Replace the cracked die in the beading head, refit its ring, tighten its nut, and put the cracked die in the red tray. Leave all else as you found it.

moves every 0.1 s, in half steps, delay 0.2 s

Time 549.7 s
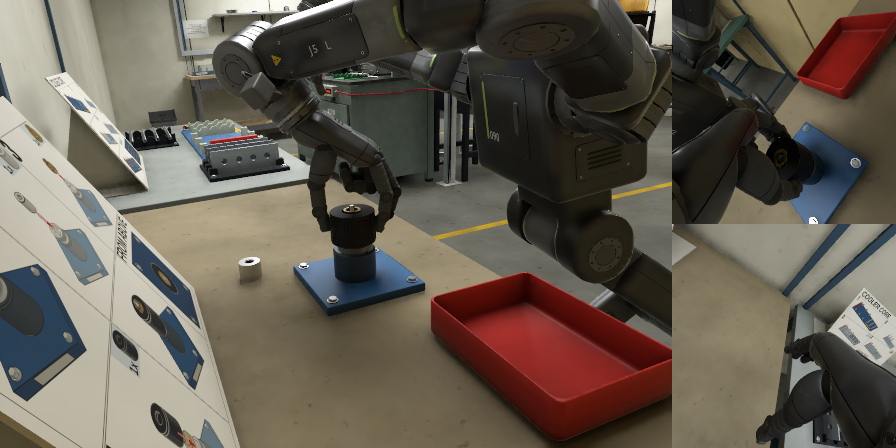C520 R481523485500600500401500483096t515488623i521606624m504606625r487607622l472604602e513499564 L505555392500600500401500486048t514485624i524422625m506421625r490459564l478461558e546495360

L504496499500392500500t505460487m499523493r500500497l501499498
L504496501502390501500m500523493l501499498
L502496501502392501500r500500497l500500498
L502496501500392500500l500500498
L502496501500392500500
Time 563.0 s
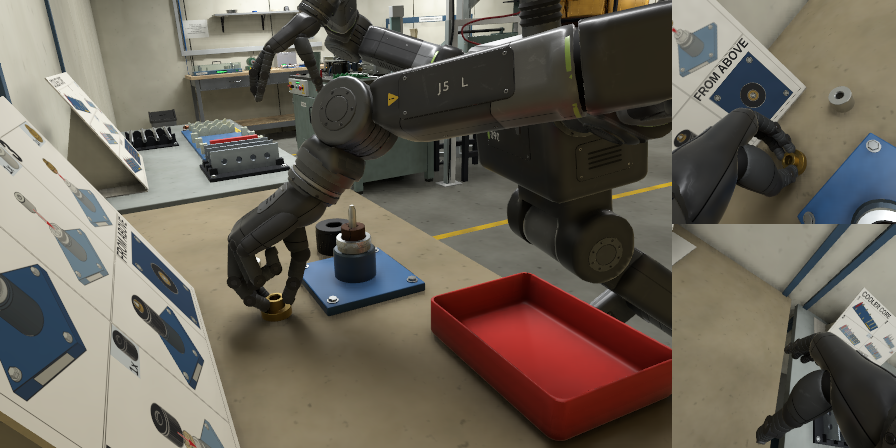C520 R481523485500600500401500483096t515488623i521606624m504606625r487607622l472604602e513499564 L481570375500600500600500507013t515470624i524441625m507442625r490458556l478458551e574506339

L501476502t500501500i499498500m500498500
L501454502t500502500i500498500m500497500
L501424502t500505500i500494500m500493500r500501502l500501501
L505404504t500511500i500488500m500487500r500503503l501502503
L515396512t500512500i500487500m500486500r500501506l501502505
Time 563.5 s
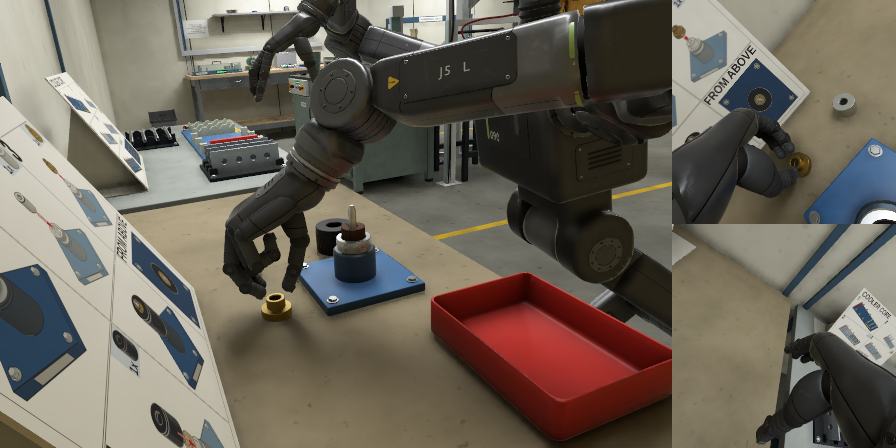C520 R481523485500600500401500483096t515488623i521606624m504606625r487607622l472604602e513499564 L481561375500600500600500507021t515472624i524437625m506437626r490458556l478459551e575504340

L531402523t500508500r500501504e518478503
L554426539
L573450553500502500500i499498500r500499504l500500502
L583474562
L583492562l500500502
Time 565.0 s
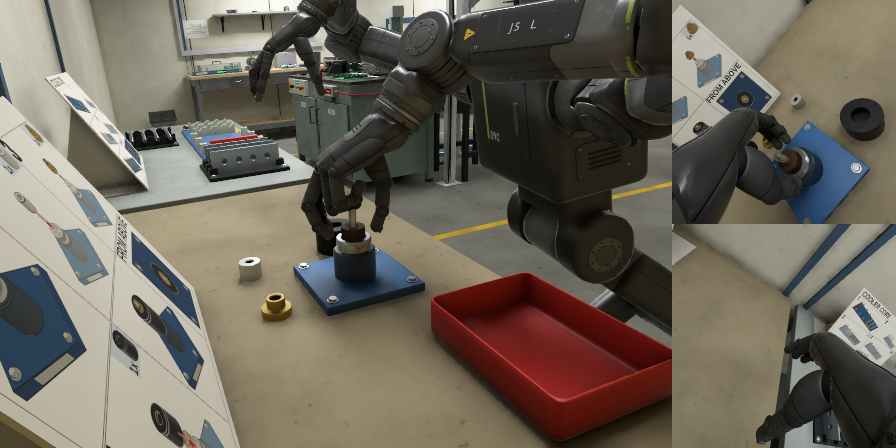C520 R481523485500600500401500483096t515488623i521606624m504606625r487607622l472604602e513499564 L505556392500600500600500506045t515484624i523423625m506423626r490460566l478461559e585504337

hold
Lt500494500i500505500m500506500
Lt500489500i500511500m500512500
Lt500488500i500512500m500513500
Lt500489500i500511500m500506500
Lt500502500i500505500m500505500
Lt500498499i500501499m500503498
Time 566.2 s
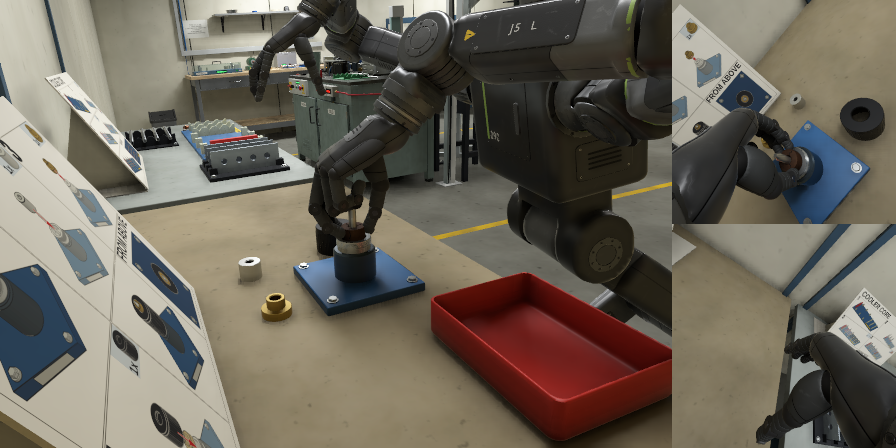C520 R481523485500600500401500483096t515488623i521606624m504606625r487607622l472604602e513499564 L505556392500600500600500506021t515473624i524435625m506437625r491460563l479461557e585504337

L501460502500490500500t501482495l500500498
L502434501500484500500r499500497l500499498
L504416501500478500500t502481494i498510497m500509497r499500497l501499498
L513422491498474499500l500499498e502472509
L531450471498474499500r500499497l500499498
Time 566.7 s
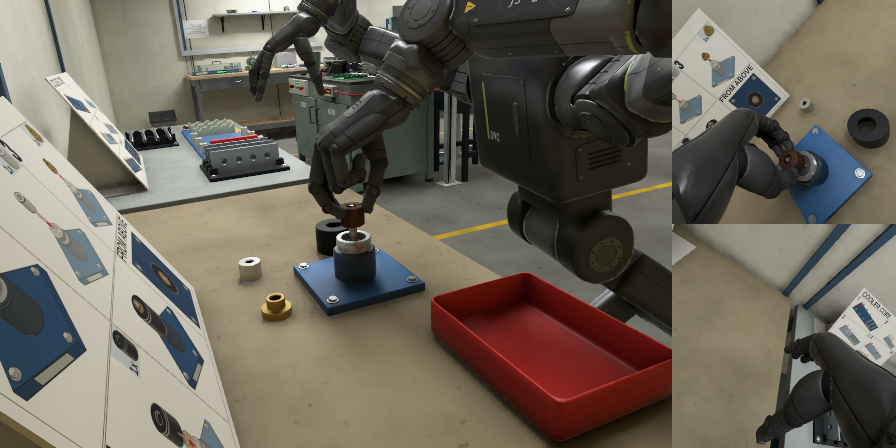C520 R481523485500600500401500483096t515488623i521606624m504606625r487607622l472604602e513499564 L505544392500600501599500516021t515472624i524435625m506437625r490460559l479460554e585498339

L551478448500474500500
L569498428500474500500
L580510418500474500500
L583514417499474498500m500509496r500498499l500499499
L583514417499472498500
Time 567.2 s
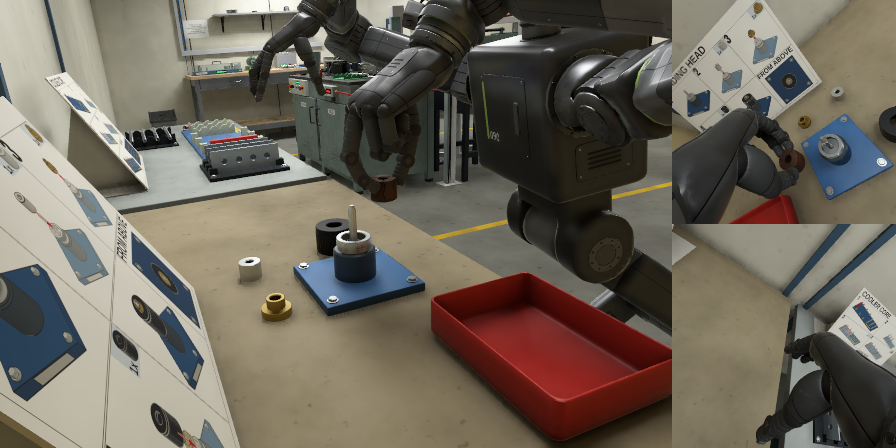C520 R481523485500600500401500483096t515488623i521606624m504606625r487607622l472604602e513499564 L518539378499600501592501539021t515472624i523435625m506437626r490459557l478459552e598508335

L583514417499472498500
L577516421498472499500
L569522430498472499500
L554536446499478498500e542584520
L540556461e547582527
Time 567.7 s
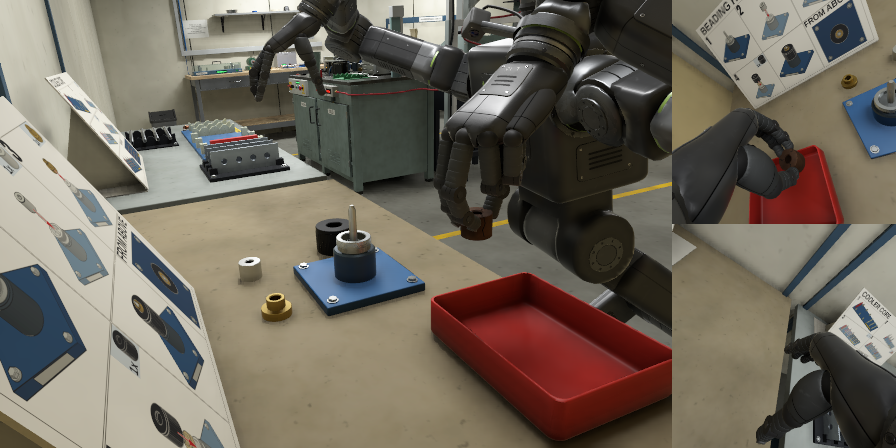C520 R481522485500600500401500483096t515488623i521606624m504606625r487607622l472604602e513500564 L538544358499600501580500560021t515472624i523435625m506437625r490457556l478458551e614538335

L527560476e544568529
L513542489
L505520497
hold
hold
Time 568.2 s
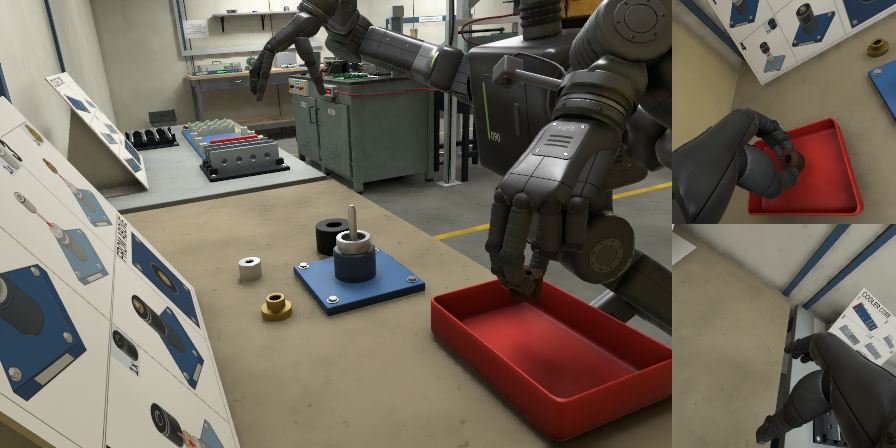C520 R481522485500600500401500483096t515488623i521606624m504606625r487607622l472604602e513500564 L544556351500600500577500564021t515472624i523435625m506437625r490457556l478458551e622552341

hold
L499516502
L499536502
L501548502
L501544502
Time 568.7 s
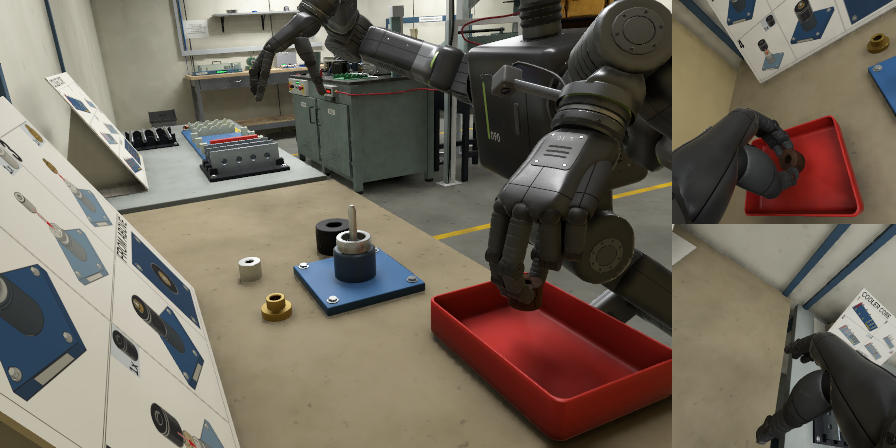C520 R481523485500600500401500483096t515488623i521606624m504606625r487607622l472604602e512500564 L544560351500600500577499564021t515472624i523435625m506437625r490457556l478458551e624554342

L501536504t501482494
L499524504
L499512502
hold
hold
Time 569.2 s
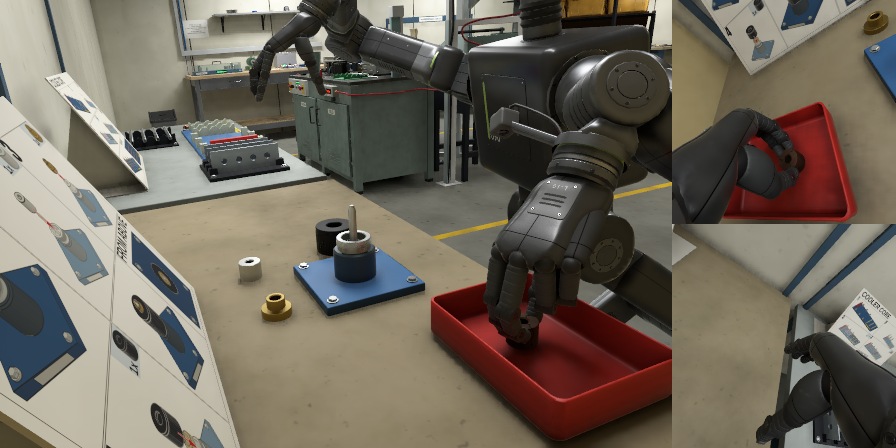C520 R481522485500600500401500483096t515488623i521606624m504606625r487607622l472604602e512500564 L544568351500600500577500564021t515472624i523435625m506437625r490457556l478458551e628559346

L501500502500498500500t501486497i499508498m500506498
L501500502500496500500t500495499i500503499m500502499
L499498502t500501500i500499500m500499500
L499494502t500501500i500498500
L499476502500504500500t500501500i500498500m500498500
L500454500500508500500t500502500i500497500m500498500
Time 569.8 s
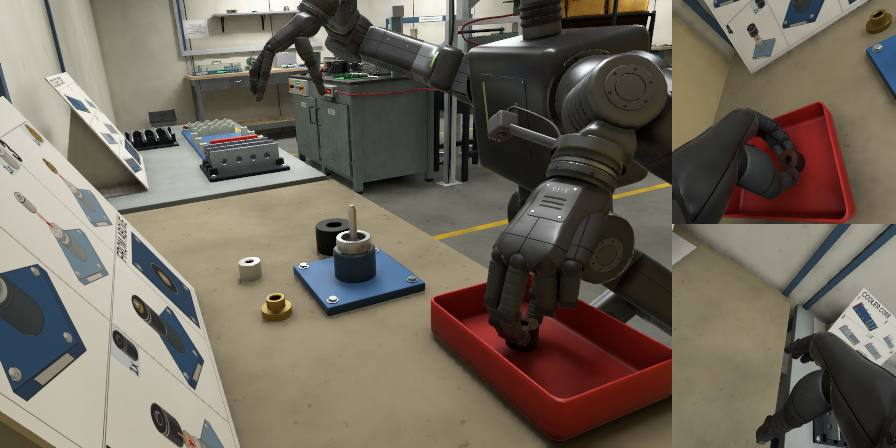C520 R481522485500600500401500483096t515488623i521606624m504606625r487607622l472604602e512500564 L544568352500600500576500565024t515474624i524435625m506436625r490457556l478458551e628559346

L500426500500512500500t500505500i500494500m500493500r500501501l500501501
L499404502500514500500t500509500i500490500m500488500r500503503
L494394507500516500500t500507500i500492500r500502506l501502505
L484402514500518500500l500501503
L461432531500520500500r500500503l501501506
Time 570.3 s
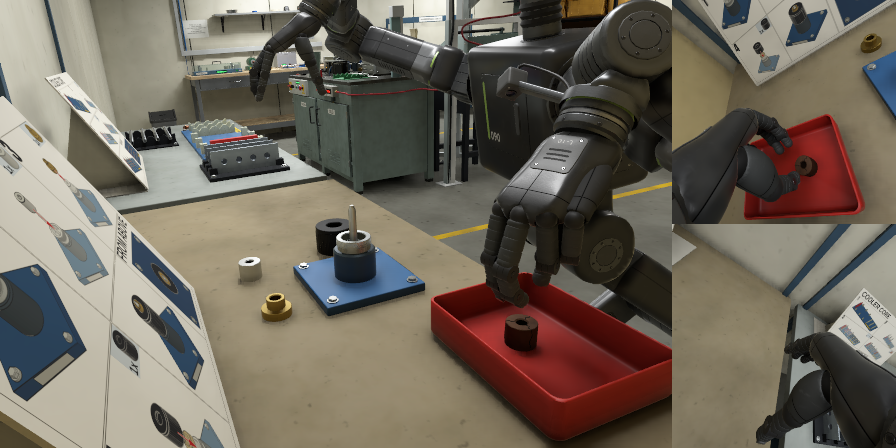C520 R481522485500600500401500483096t515488623i521606624m504606625r487607622l472604602e513500564 L544552351500600500581500558039t515480624i524426625m506427625r490459558l478459552e619549339

L436462547500520500500r500500502
L418484559500520500500r500500502l501501504
L410496563500518500500r500500502
L407502566499518502500r500500502
L406502566499518502500r500500502
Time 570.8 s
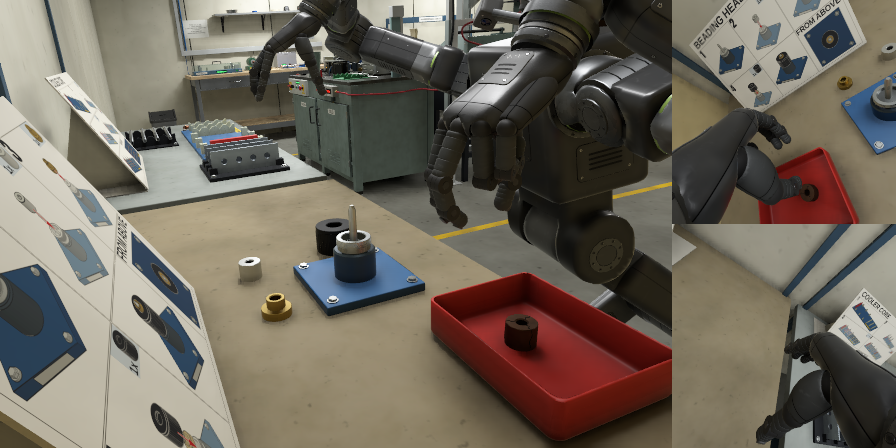C520 R481523485500600500401500483096t515488623i521606624m504606625r487607622l472604602e513500564 L529540361501600500590499543045t515483624i524423625m506423625r490460563l479461559e608525334

L406502566501520502500e428404514
L407502566501520502500e420420520
L407502566501518502500e412432526
L406502566501518502500
L406502566501518502500
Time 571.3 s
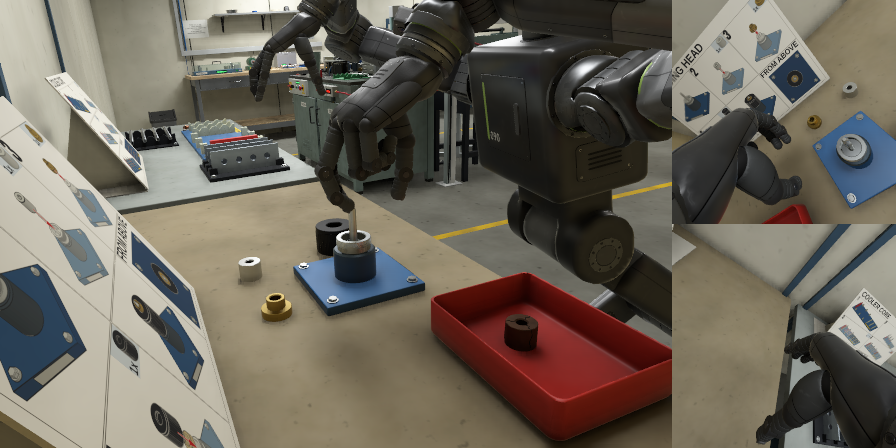C520 R481523485500600500401500483096t515488623i521606624m504606625r487607622l472604602e513499564 L505540377501600500596499528045t515483624i524423625m506423625r490460566l479461559e589501338

L408502564499520502500
L410506563501524502500
L413518559501526502500
L426542550501524502500
L439564541499520502500
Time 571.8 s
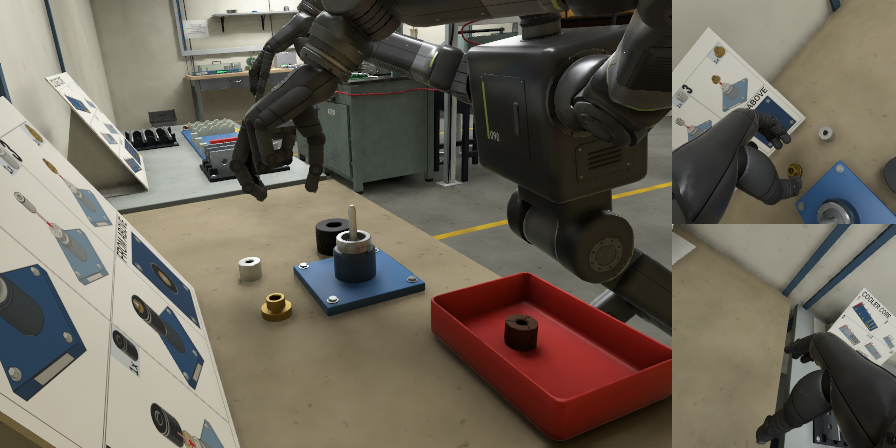C520 R481523485500600500401500484096t515488623i521606624m504606625r487607622l472604602e513499564 L481542393501600500600499509045t515483624i524423625m506423625r490460566l479461559e566490349

L462572525499514502500e451532514
L482564512501510502500
L497544503501506502500
L502524501499504502500
L502508501499502502500
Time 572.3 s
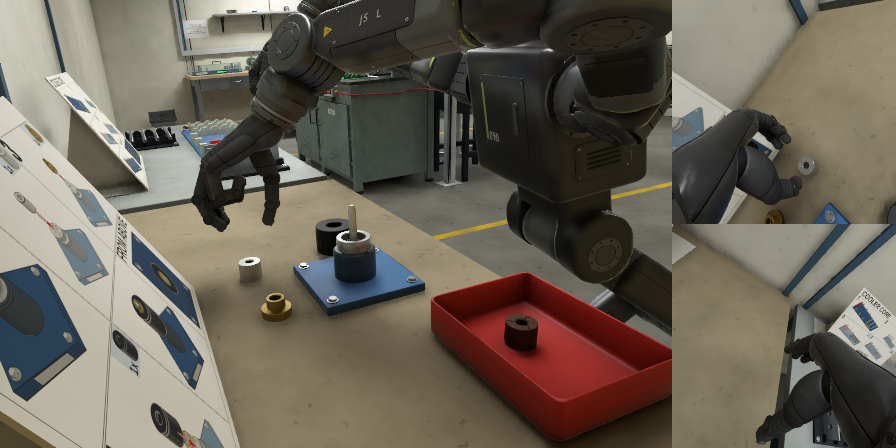C520 R481523485500600500401500483096t515488623i521606624m504606625r487607622l472604602e513499564 L469557401501600500600499495045t515483624i524423625m506423625r490460566l479461559e556495352

hold
hold
hold
hold
L502510501
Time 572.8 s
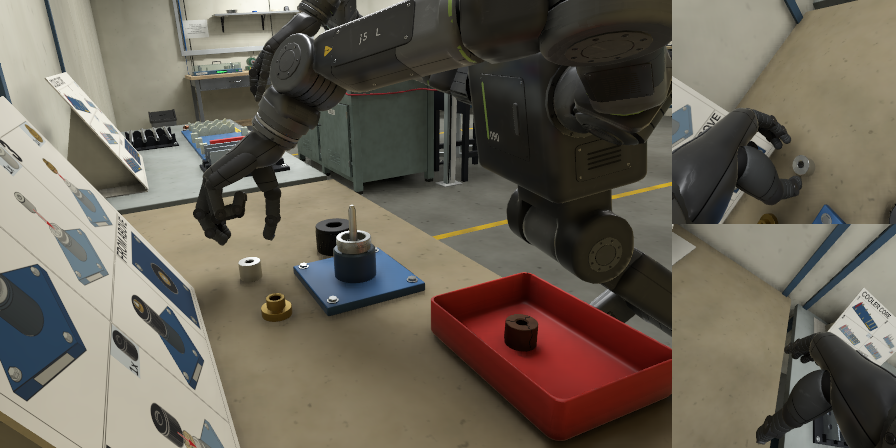C520 R481523485500600500401500483096t515488623i521606624m504606625r487607622l472604602e513499564 L469559401500600500600500494045t515483624i524423625m506423625r490460566l479461559e556496352

L502524501
L502536501
L501538502
L501534502
L502524501
L502512501
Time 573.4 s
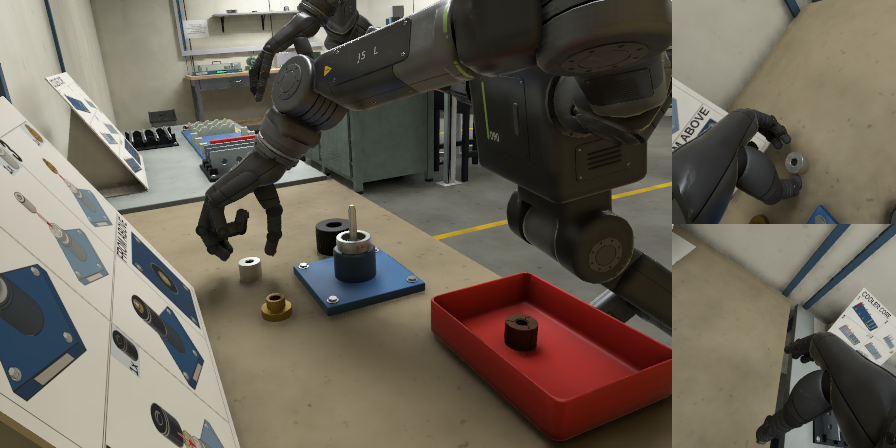C520 R481523485500600500401500483096t515488623i521606624m504606625r487607622l472604602e513499564 L469567401500600500600500494045t515483624i524423625m506423625r490460566l479461559e554499352

hold
hold
hold
Lt500495500i500506500m500506500
Lt500489500i500511500m500511500
Lt500488500i500512500m500512500
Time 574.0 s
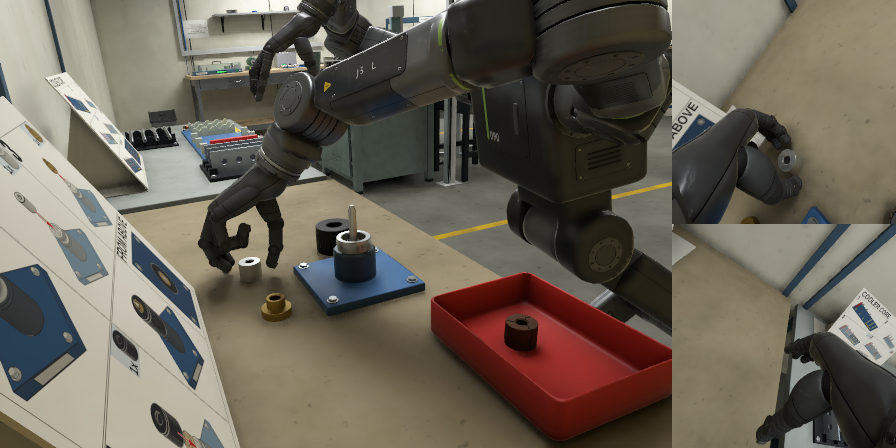C520 R481523485500600500401500483096t515488623i521606624m504606625r487607622l472604602e513499564 L469569401500600500600500494043t515482624i524424625m506424625r490460566l479461559e553499352

Lt500489500m500510500
Lt500501500i500506500
Lt501497499i500502499m500502499
Lt501489497i499505498m499505497r500500498l500500498
Lt502480494i499507497m499507496r500500497
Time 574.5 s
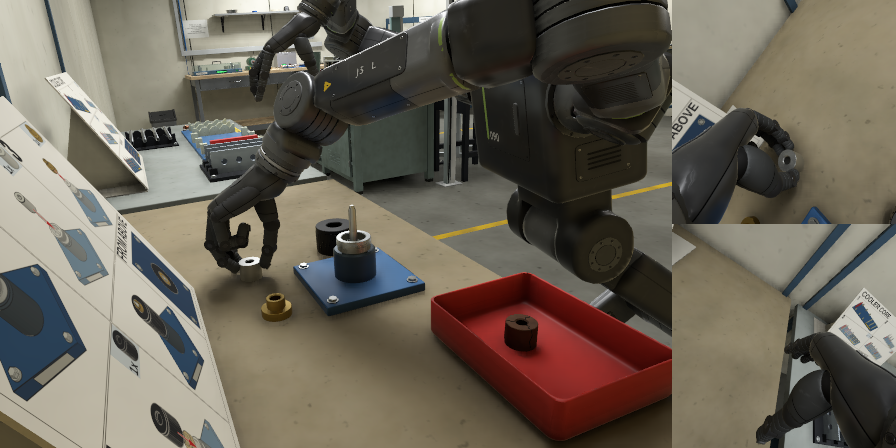C520 R481523485500600500401500483096t515488623i521606624m504606625r487607622l472604602e513499564 L469569401500600500600500494025t515475625i524436626m507435626r490460566l479461559e553499352

L502496501t502480494m500508496l501500497
L502494501t502481494i499510497m500509496r500500497
L502482501m500509497r500500497l501499497
L502462501t501482495i498510497
L502436501500498500500r500500497l500500498
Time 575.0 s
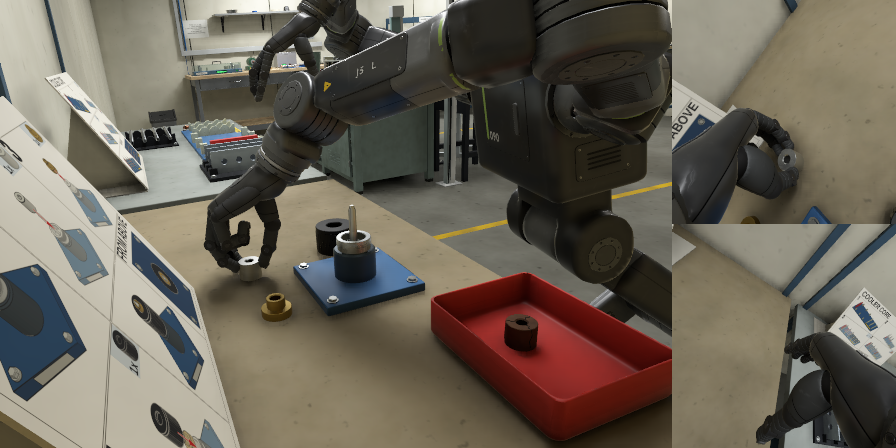C520 R481523485500600500401500483096t515488623i521606624m504606625r487607622l472604602e513499564 L469569401500600500600500494021t515472624i525436625m506435625r490460561l479461556e554499352

L506410502500496500500t501484496i498509498l500500498e516472502
L517398498500494500500t501482494i498510497r500499497l500500498
L535398493500492500500l500499498
L558412487500492500500
L580432480500494500500r499499499l500499499
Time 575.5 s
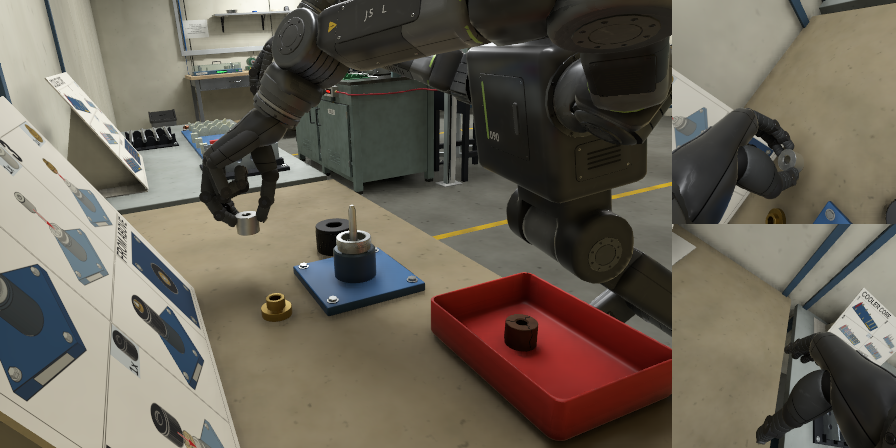C520 R481523485500600500401500483096t515488623i521606624m504606625r487607622l472604602e513499564 L473548400500600500600500498021t515472624i524436625m506436625r491459558l479460552e560491351

L595456478500494500500
L604476476500494500500e580524457
L600492475499494498500r500499499l500499499
L589502478499494498500
L566512485
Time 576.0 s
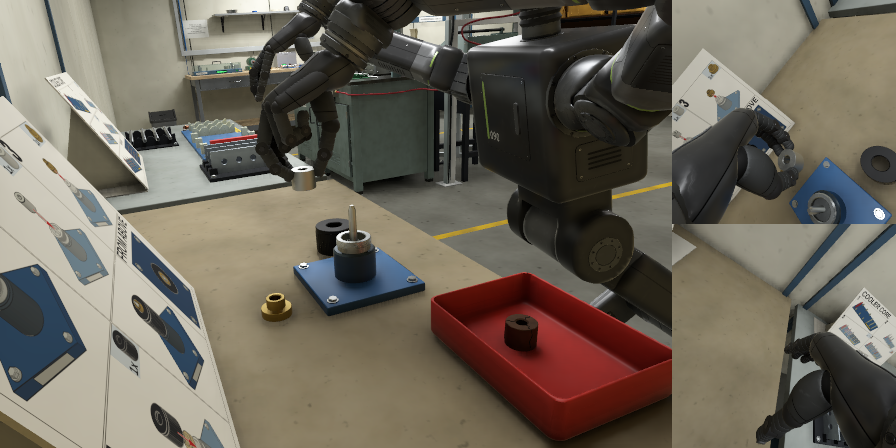C520 R481523485500600500401500483096t515488623i521606624m504606625r487607622l472604602e513500564 L495538395499600500600501504021t515472624i524436625m506436625r490458557l478459551e579493342

L539522494
L517522498501498498500
hold
hold
L501498502
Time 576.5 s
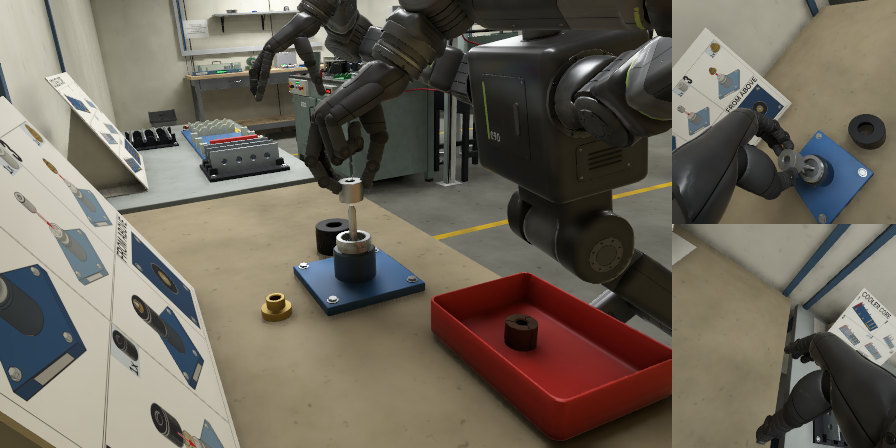C520 R481523485500600500401500483096t515488623i521606624m504606625r487607622l472604602e513500564 L505542392500600500600500506021t515472624i524436625m506436625r490458556l478458551e587498339

hold
L501500502
L503512503
L503526503
L503536503
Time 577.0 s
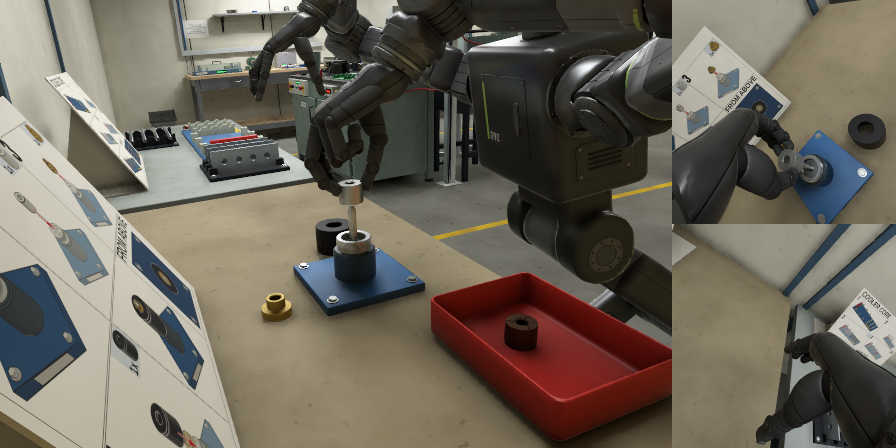C520 R481523485500600500401500483096t515488623i521606624m504606625r487607622l472604602e513499564 L505543393500600500600500506021t515472624i524436625m506436625r490458556l478458551e586498339

L501540502
L502538501
L502532501
L501524502
L503520503
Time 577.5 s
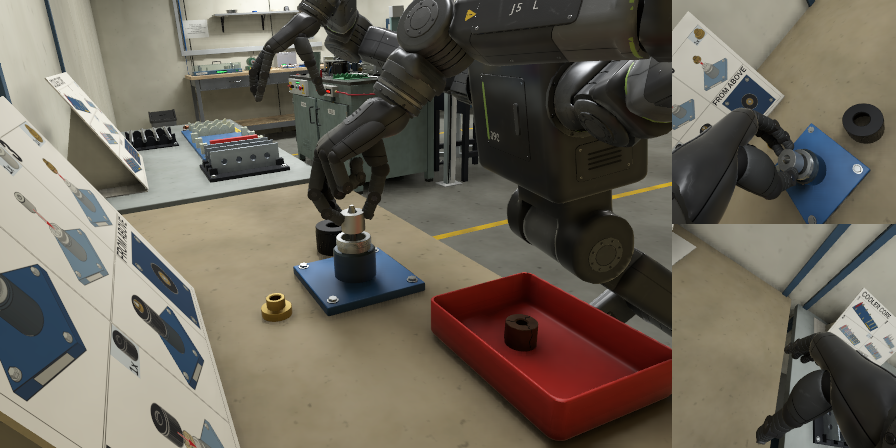C520 R481523485500600500401500483096t515488623i521606624m504606625r487607622l472604602e513500564 L505553393500600500600500506021t515472624i524436625m506436625r490458556l478458551e586501338

hold
L502502501
hold
hold
L501498502500498500500t501486497i498508498m500507498r500499500
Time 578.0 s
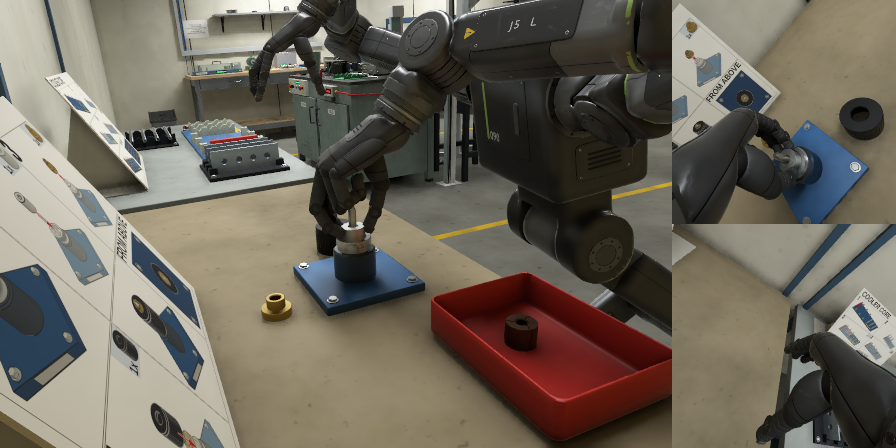C520 R481523485500600500401500483096t515488623i521606624m504606625r487607622l472604602e513500564 L505556393500600500600500506021t515472624i524436625m506436625r490458556l478458551e585502338

Lt500495499i499503499m500502499r500499500
L502496501500498500500t500501500i500499500m500499500r500501500
L502492501r500501500
L502474501t500501500i500498500m500498500e499498502
L501450502t500502500i500498500m500498500e501492502
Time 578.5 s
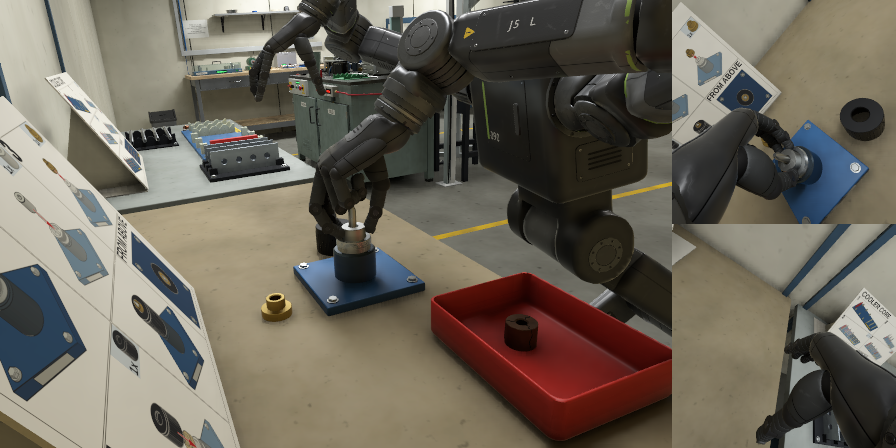C520 R481523485500600500401500483096t515488623i521606624m504606625r487607622l472604602e513500564 L505556392500600500600500508025t514474624i524434625m506434625r490458556l478458551e585502338

L500430500t500506500i500494500m500493500r500500501l500501501
L491424495t500509500i500490500m500490500r500502503
L470444480r500501506l501502505
L448474463r500501504l501501504
L427500447500502500500r500500503l501502504
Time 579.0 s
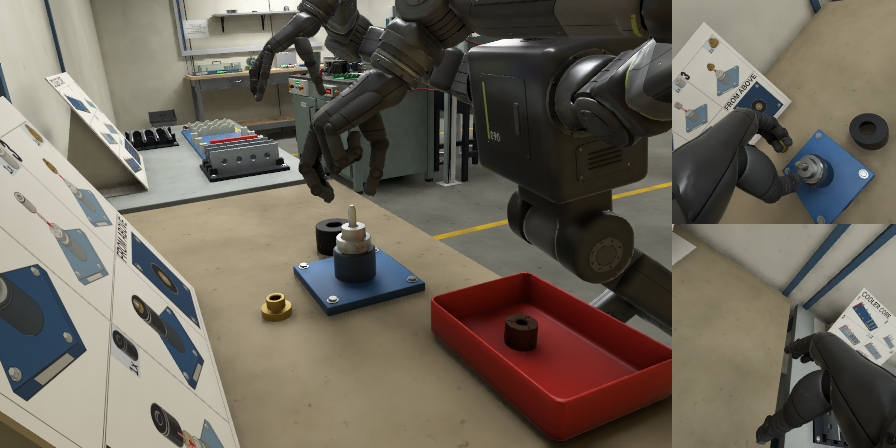C520 R481522485500600500401500483096t515488623i521606624m504606625r487607622l472604602e513499564 L502541391500600500600500508042t514482624i524425625m506425625r490460559l478460552e586498339

L417516438r500500502l501502503
L423544442e464516503
L438566454r500500502l500500502
L462574471r500500502
L481564487
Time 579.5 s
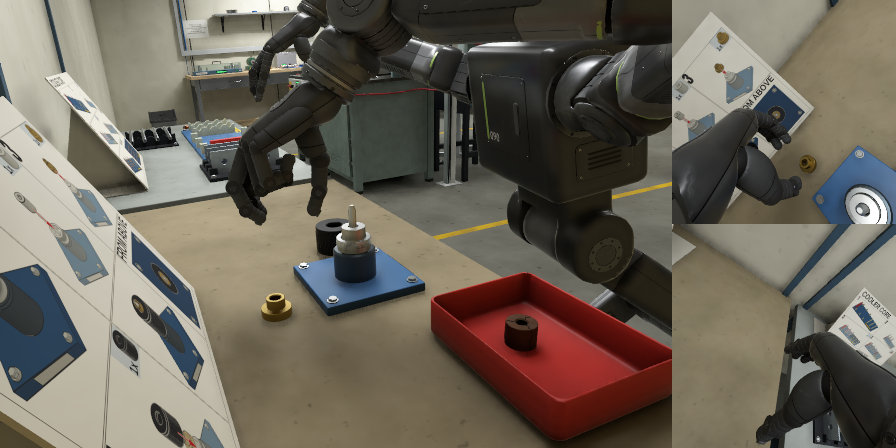C520 R481523485500600500401500483096t515488623i521606624m504606625r487607622l472604602e513500564 L483549377501600501600499507045t514483624i524423625m506423625r490460563l479462558e577499340

L497544497r500500502l500499501
L502524501
hold
L501500502l500500501
hold
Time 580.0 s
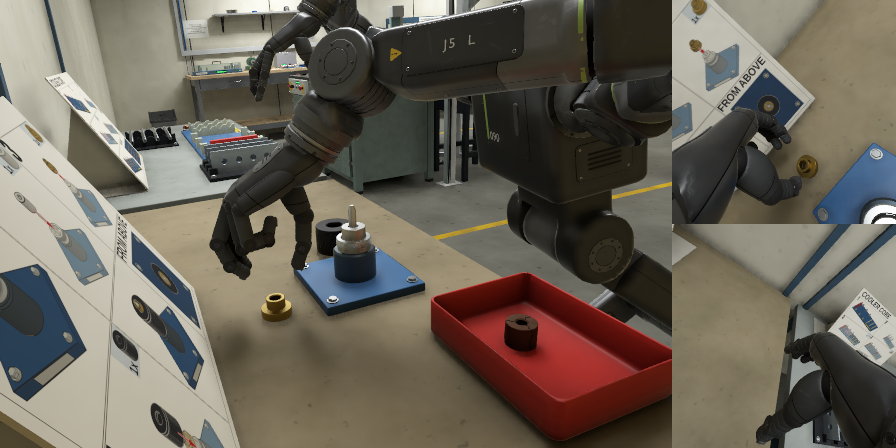C520 R481522485500600500401500483096t515488623i521606624m504606625r487607622l472604602e513499564 L481559375500600500600500507045t514483624i524423625m506423625r490460566l479461559e575502340

hold
L501510502
L501524502
L501538502
L501540502
L503534505
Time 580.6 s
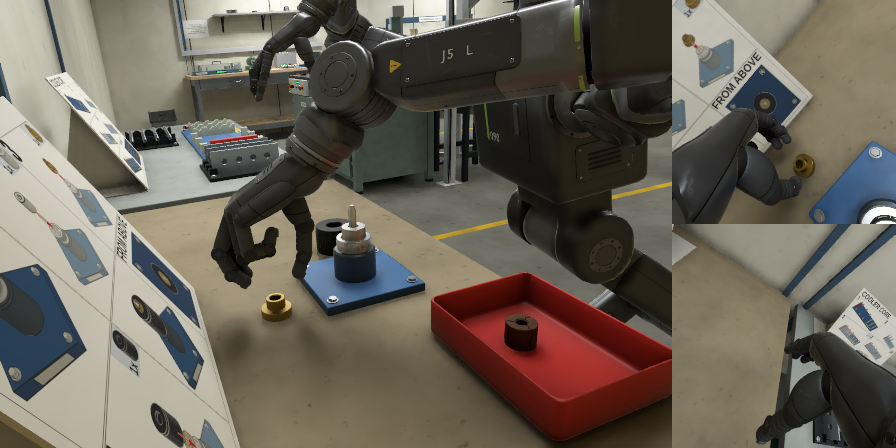C520 R481523485500600500401500483096t515488623i521606624m504606625r487607622l472604602e513500564 L481564375500600500600500507045t514483624i524423625m506423625r490460566l479461560e575503340

L503524505
hold
L502502501
hold
hold
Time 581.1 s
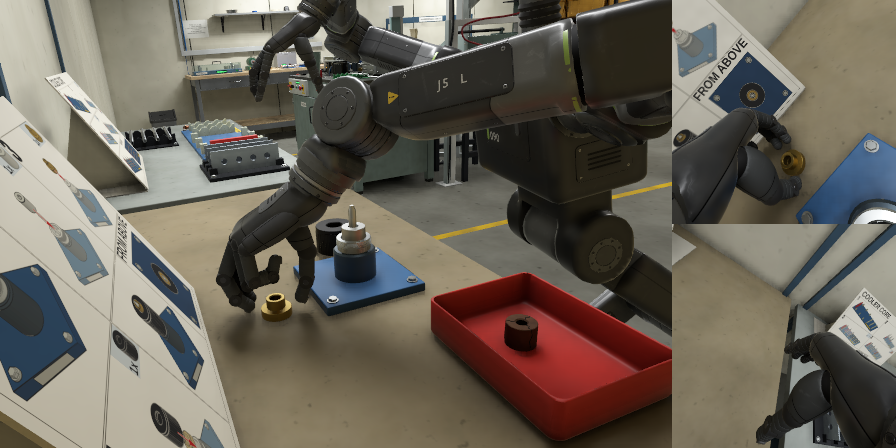C520 R481523485500600500401500483096t515488623i521606624m504606625r487607622l472604602e513500564 L481570375500600500600500507045t514483624i524423625m506423625r490460566l479461560e574505340

Lt501495500i500506500m500506500
Lt501489500i500511500m500511500
Lt501488500i500512500m500512500
Lt500490500i500512500m500512500
Lt500491500i500505500m500505500
Lt500498501i500505500m500505500
Lt500501500i499502500m500502499
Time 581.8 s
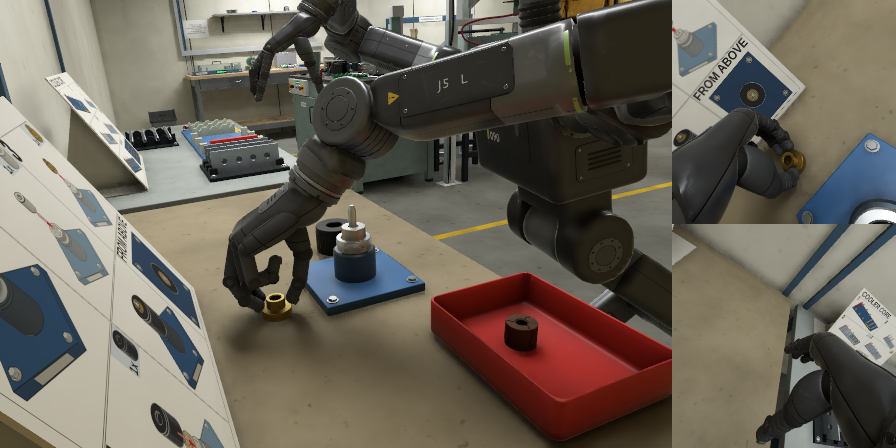C520 R481523485500600500401500483096t515488623i521606624m504606625r487607622l472604602e513500564 L481570375500600500600500507018t515471624i524438626m506437626r490460566l479461560e574505340

Lt500496498i499504499m500505498r500500499l500500498
Lt501488496i499506498m500506497r500500497l501500497
Lt501485495m500506497
Lt501485496i499507498m500507498r500500497l501499497
L501494502r500500497
